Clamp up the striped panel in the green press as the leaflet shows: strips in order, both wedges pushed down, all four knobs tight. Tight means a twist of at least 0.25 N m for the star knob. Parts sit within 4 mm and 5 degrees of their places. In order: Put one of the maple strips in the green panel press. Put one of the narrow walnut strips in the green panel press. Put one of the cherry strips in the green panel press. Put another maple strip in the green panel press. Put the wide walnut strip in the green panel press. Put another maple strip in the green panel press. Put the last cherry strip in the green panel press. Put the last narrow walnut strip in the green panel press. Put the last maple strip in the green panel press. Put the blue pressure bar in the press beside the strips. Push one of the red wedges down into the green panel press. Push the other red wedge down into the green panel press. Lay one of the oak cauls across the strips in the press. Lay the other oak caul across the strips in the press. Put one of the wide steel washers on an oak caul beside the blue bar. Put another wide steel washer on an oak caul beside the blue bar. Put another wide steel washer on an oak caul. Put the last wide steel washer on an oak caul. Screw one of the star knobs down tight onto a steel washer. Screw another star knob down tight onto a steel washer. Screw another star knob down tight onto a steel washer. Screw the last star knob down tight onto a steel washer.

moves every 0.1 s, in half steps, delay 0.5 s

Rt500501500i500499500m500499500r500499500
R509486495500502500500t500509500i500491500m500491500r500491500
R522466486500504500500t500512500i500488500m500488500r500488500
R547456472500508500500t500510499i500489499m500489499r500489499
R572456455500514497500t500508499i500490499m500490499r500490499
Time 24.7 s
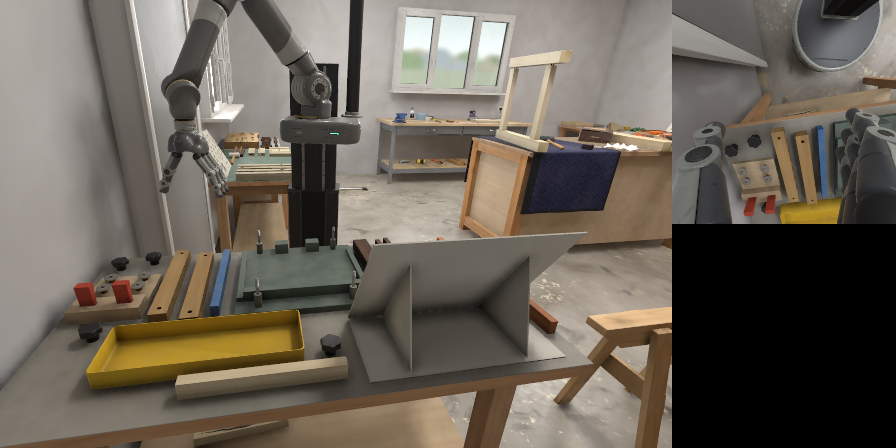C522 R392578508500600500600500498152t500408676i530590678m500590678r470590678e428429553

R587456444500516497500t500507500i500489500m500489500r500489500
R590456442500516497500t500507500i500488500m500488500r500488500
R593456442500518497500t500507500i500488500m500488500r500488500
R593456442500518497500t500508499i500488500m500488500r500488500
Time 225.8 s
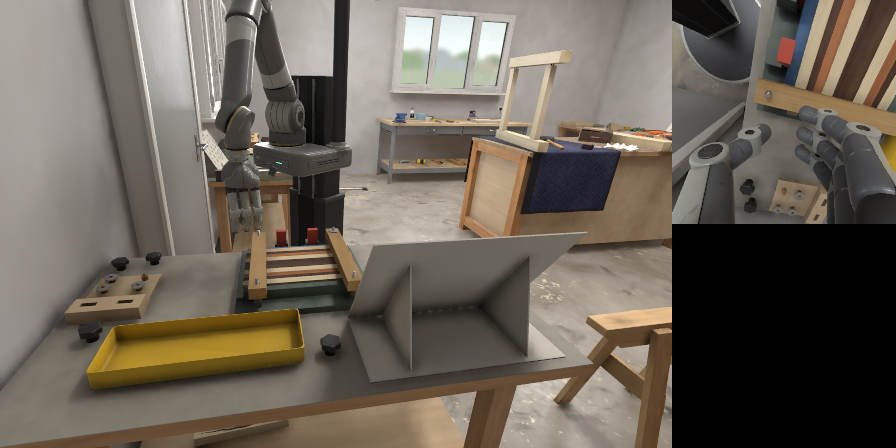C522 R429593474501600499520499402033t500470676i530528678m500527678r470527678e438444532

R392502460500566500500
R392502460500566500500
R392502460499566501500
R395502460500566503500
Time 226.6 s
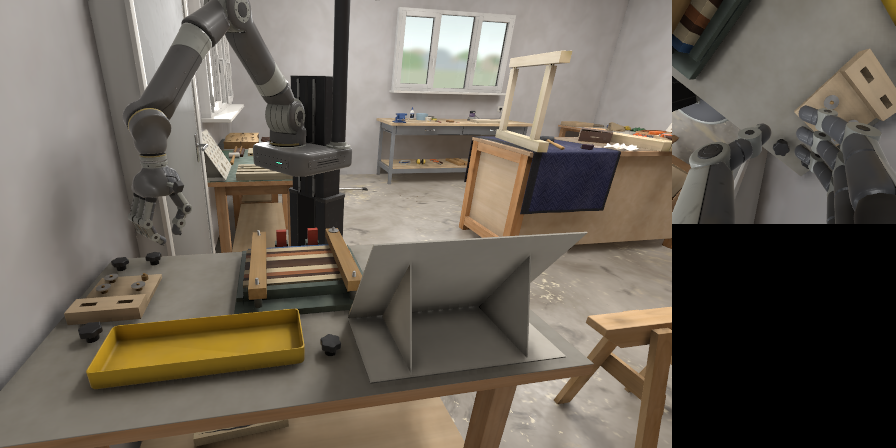C522 R381594455500600499426500433033t500470676i530528678m500527678r470527678e424459516

R478546493497514503500
R495532497
R496518501m500501500
R496510501r500501500
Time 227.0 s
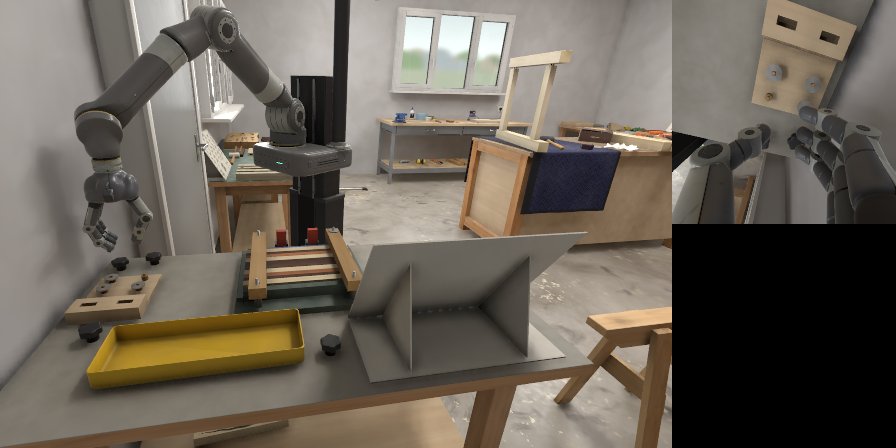C522 R359598447500600500403500474033t500470676i530528678m500527678r470527678e416474507

hold
R497502500500500497500
hold
Ri500502501r500502500
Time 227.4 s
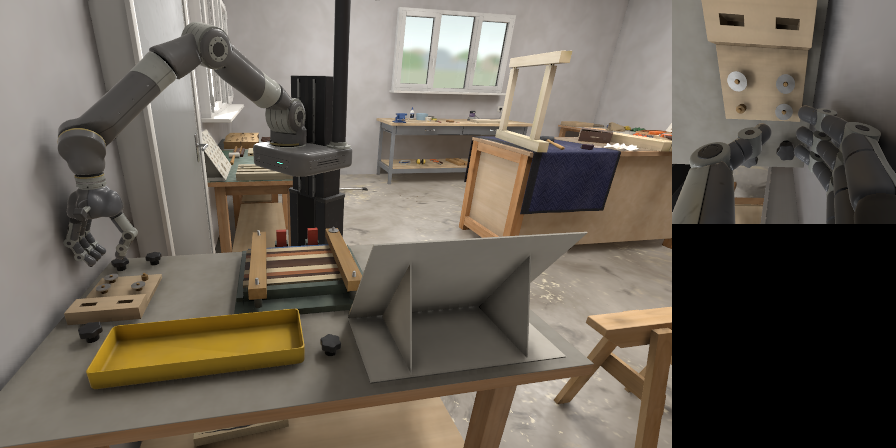C522 R357605445498600499402498480033t500470676i530527678m500527678r470527678e414479504

hold
R497504503
R498522504i500502500
R501542504502500496500
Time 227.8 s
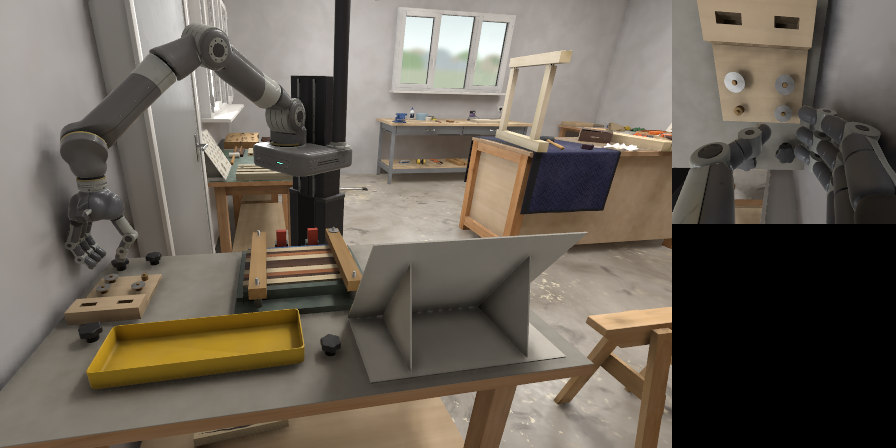C522 R357606445498600499402497481033t500470676i530527678m500527678r470527678e414479504

R500548503m500501499
R499542501
R499530501m500501500
R496520501
R496514501r500499500
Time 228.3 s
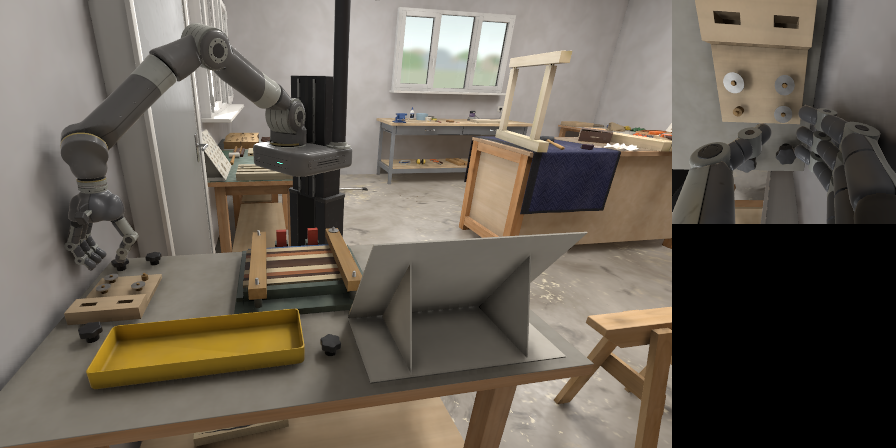C522 R357609446498600499402498481034t500470676i530528679m500527678r470528678e413482503

R494512502i500501499
R494510502
hold
hold
